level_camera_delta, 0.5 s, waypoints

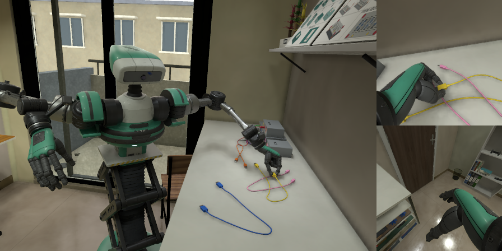R -328 353 649, 46 88 11, 20 1 -98, 96, tips 15 -12 123, 21 106 124, 4 106 125, -13 107 122, -28 104 102. L 435 539 1075, 5 90 -44, -99 0 -11, 3, tips 15 -33 124, 16 -59 126, 7 -43 67, -10 -41 60, -21 -40 54. Base. Camera 568, 2 29 96, 100 -5 0

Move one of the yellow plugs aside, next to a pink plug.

R499500500499500500500 L502512477500500500497t501496499i500505498m500500500r500501501l500500500 B500500500
